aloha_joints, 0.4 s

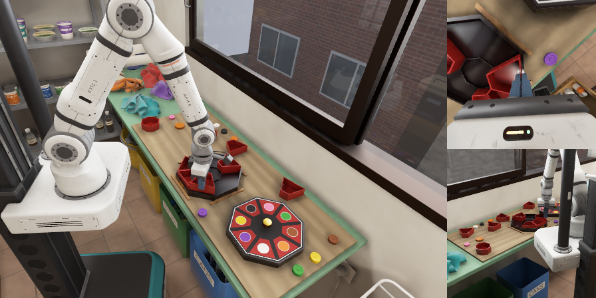R joints -3 27 133 0 21 21, 438 22 893, 0 0 -100, -31 -95 0, 2. Torso joints 538. Base. Camera 397 -691 1601, 12 79 -61, 99 -10 6
[-0.057, 0.464, 2.318, 0.003, 0.359, 0.366, 0.02, 0.538, 0.000, 0.000, 0.000]

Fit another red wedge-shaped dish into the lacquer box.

[-0.058, 0.492, 2.321, 0.005, 0.328, 0.365, 0.00, 0.538, 0.000, 0.000, 0.000]
